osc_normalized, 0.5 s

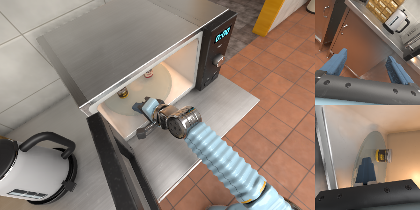R 580 -519 965, 77 -45 -45, 39 -21 89, 0. L 321 260 936, 85 -47 -24, -34 -84 43, 94. Camera 416 -242 1448, 15 -51 -85, -99 -10 -12

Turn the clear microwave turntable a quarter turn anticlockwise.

[-0.404, -0.246, 0.006, 0.000, -0.001, -0.165, 1.00, -0.003, 0.004, 0.000, 0.000, 0.000, 0.000, -1.00]
